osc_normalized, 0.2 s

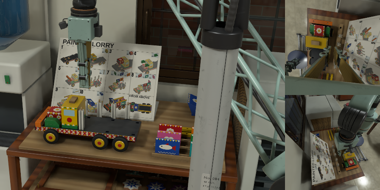R 755 634 196, -1 0 -100, 100 0 -1, 13. Camera -606 243 756, 91 12 -40, 15 -99 4

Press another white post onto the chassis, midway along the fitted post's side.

[0.158, 0.041, -0.086, 0.000, 0.000, 0.000, 0.85]
